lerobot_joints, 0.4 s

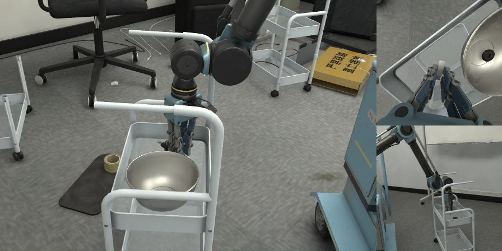R joints -95 61 156 1 88 54, 185 724 401, -3 3 -100, -66 75 4, 16. Camera -665 706 1015, 84 0 -54, 2 -100 4
{"j1.pos": -94.9, "j2.pos": 61.4, "j3.pos": 155.8, "j4.pos": 0.7, "j5.pos": 88.1, "j6.pos": 53.5, "grip.pos": 13}

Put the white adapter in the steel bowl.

{"j1.pos": -98.7, "j2.pos": 55.6, "j3.pos": 150.9, "j4.pos": 0.1, "j5.pos": 85.8, "j6.pos": 43.8, "grip.pos": 0}
